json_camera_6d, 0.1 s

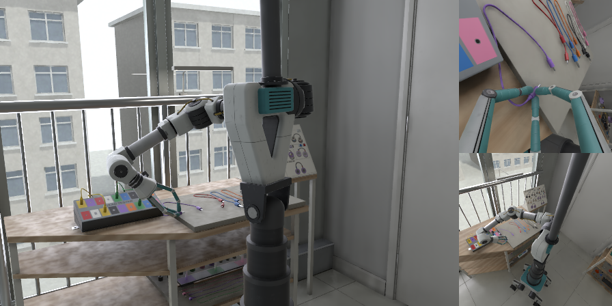R -202 226 1485, 63 60 50, 75 -27 -61, 8, tips 0 -12 199, 6 3 198, -11 6 199. Base. Camera 533, -1 -98 -18
{"arm": {"position": [-0.202, 0.226, 1.485], "rotation": [0.228, -0.757, 0.613, 0.747, -0.268, -0.609], "gripper": 0.008, "thumb": [0.000, -0.012, 0.199], "index": [0.006, 0.003, 0.198], "middle": [-0.011, 0.006, 0.199]}, "base": [0.000, 0.000, 0.000]}

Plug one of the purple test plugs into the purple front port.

{"arm": {"position": [-0.202, 0.226, 1.485], "rotation": [0.226, -0.756, 0.614, 0.748, -0.269, -0.607], "gripper": 0.000, "thumb": [0.000, -0.007, 0.198], "index": [0.005, 0.002, 0.198], "middle": [-0.006, 0.001, 0.197]}, "base": [0.000, 0.000, 0.000]}
